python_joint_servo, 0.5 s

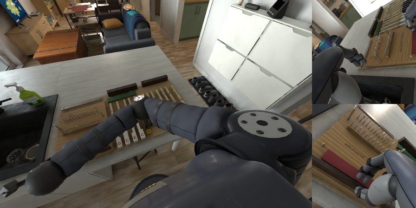R joints 63 -11 -92 96 26 -111 107, 398 156 980, 3 -1 -100, 98 -17 4, 13, tips 15 33 125, 24 61 125, 7 61 125, -10 41 66, -22 39 60. L joints 85 76 -85 69 142 -78 -81, 520 442 1132, 10 -28 -96, -34 89 -30, 80, tips 15 1 124, 23 -91 125, 6 -95 125, -10 -40 66, -21 -39 60. Torso joints 796. Base. Camera 113 -40 1500, 51 -34 -79, -55 -83 0
right.servo_j([1.091, -0.191, -1.605, 1.677, 0.457, -1.934, 1.867])
right.gripper.move(0.013)
right.move_thumb(0.015, 0.033, 0.125)
right.move_index(0.024, 0.061, 0.125)
right.move_middle(0.007, 0.061, 0.125)
right.move_ring(-0.010, 0.041, 0.066)
right.move_little(-0.022, 0.039, 0.060)
left.servo_j([1.485, 1.319, -1.484, 1.211, 2.480, -1.361, -1.417])
left.gripper.move(0.080)
left.move_thumb(0.015, 0.001, 0.124)
left.move_index(0.023, -0.091, 0.125)
left.move_middle(0.006, -0.095, 0.125)
left.move_ring(-0.010, -0.040, 0.066)
left.move_little(-0.021, -0.039, 0.060)
torso.move(0.796)
base.move(0.000, 0.000, 0.000)

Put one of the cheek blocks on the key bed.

right.servo_j([1.218, 0.216, -1.575, 2.112, 0.466, -1.732, 1.665])
right.move_thumb(0.016, 0.034, 0.125)
right.move_index(0.024, 0.060, 0.125)
right.move_middle(0.007, 0.060, 0.125)
right.move_ring(-0.010, 0.041, 0.065)
right.move_little(-0.021, 0.039, 0.059)
left.servo_j([1.485, 1.320, -1.483, 1.216, 2.479, -1.359, -1.415])
left.gripper.move(0.036)
left.move_thumb(0.015, -0.021, 0.124)
left.move_index(0.024, -0.068, 0.125)
left.move_middle(0.006, -0.072, 0.125)
left.move_ring(-0.010, -0.040, 0.067)
